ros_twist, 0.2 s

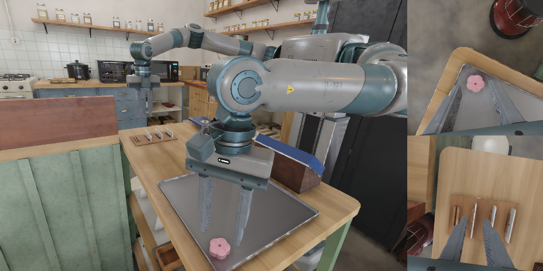R 755 -266 113, 0 0 -100, -100 -4 0, 30. L 777 382 59, 0 0 -100, 60 -80 0, 53. Base. Camera 950 603 345, -47 -81 -35, -87 48 5

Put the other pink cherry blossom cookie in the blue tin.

right_twist: {linear: {x: 0.000, y: 0.000, z: 0.000}, angular: {x: 0.00, y: 0.00, z: 0.00}}
right_gripper: {position: 0.030}
left_twist: {linear: {x: -0.003, y: 0.002, z: -0.001}, angular: {x: 0.00, y: 0.00, z: 0.00}}
left_gripper: {position: 0.053}
cmd_vel: {linear: {x: 0.000, y: 0.000}, angular: {z: 0.00}}
